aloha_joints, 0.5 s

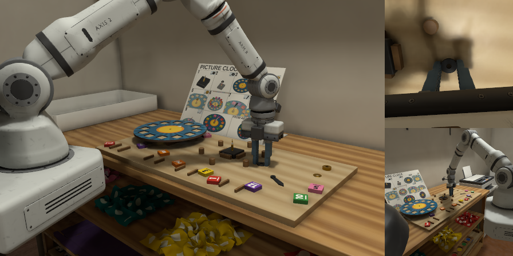R joints 42 52 90 0 38 -33, 501 -401 830, 1 0 -100, -16 -99 0, 25. Torso joints 533. Base. Camera -442 -613 1201, 88 40 -27, 41 -91 -3
[0.738, 0.900, 1.578, 0.002, 0.657, -0.581, 0.23, 0.533, 0.000, 0.000, 0.000]

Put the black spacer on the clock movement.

[0.735, 0.839, 1.589, 0.001, 0.707, -0.577, 0.14, 0.533, 0.000, 0.000, 0.000]
